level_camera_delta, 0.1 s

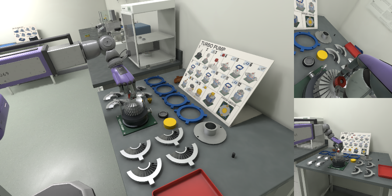R -110 365 607, 0 100 1, 57 1 -82, 19, tips 15 30 121, 25 63 123, 7 64 122, -8 29 64, -17 31 56. Base. Camera 516, -6 54 84, 99 11 0

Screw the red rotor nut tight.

R500500500498560501485t502512496i498493498m499494498r500500499l500500501 B500500500
